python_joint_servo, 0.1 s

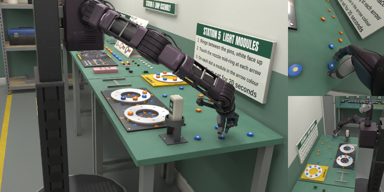R joints 63 69 -99 52 149 -46 -89, 460 -472 805, 0 -1 -100, 77 64 0, 39, tips 13 14 105, 20 65 105, 5 65 105, -8 34 55, -18 33 50. Torso joints 676. Base. Camera -170 -1339 1303, 33 88 -34, 94 -34 4
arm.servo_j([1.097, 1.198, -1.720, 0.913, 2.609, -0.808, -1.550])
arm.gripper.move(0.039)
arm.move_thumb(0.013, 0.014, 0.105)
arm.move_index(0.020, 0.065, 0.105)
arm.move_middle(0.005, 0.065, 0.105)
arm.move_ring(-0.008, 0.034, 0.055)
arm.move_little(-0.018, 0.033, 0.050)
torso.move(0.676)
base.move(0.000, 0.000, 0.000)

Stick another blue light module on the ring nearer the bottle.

arm.servo_j([1.003, 1.174, -1.600, 0.876, 2.564, -0.820, -1.552])
arm.gripper.move(0.017)
arm.move_thumb(0.013, 0.024, 0.104)
arm.move_index(0.019, 0.053, 0.105)
arm.move_middle(0.005, 0.053, 0.105)
arm.move_little(-0.017, 0.033, 0.050)
